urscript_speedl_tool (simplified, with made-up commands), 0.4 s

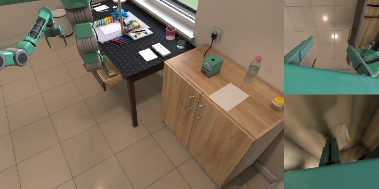R -326 1109 1281, 40 90 -19, 83 -26 50, 3. L -664 844 1308, 0 100 0, 96 0 27, 104. Base. Camera 1752, -3 74 68, 100 4 0

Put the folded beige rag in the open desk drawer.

right: speedl(in_tool([0.000, 0.000, 0.000, 0.00, 0.00, 0.00]), a=5)
right: rq_move(143)
left: speedl(in_tool([0.000, 0.000, 0.000, 0.00, 0.00, 0.00]), a=5)
left: rq_move(0)
set_base([0.000, 0.000, 0.000])
